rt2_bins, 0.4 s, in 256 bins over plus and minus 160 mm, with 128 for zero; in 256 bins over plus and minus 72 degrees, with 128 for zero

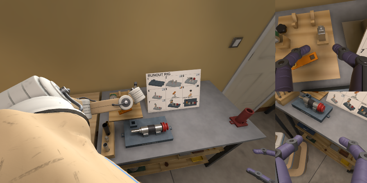R 455 -117 1106, 0 80 -60, 100 -1 0, 71, tips 0 -45 146, 0 44 146. L 440 499 968, 39 55 -74, 79 -61 -4, 43, tips 0 31 146, 0 -29 147. Base. Head 47 43. Camera 72 62 1552, 50 54 -68, 74 -68 0

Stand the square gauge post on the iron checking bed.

0 128 128 128 128 128 128 111 128 128 128 128 128 128 135 142 110 127 126 132 166 128 128 128 128 128 128 128 128 128 128 128
